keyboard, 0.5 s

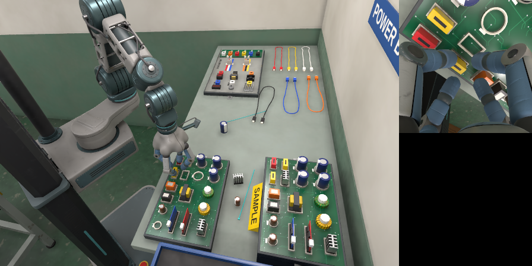R -155 647 551, -1 100 -5, -26 -5 -96, 38, tips 0 -28 157, 23 0 156, 0 29 157, -23 0 156. Base. Camera 1531, -8 68 73, 99 12 0

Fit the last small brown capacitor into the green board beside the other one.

> d113 r15 s65 i2 e9 l1 z2 index 0 0 1 ring 0 0 1
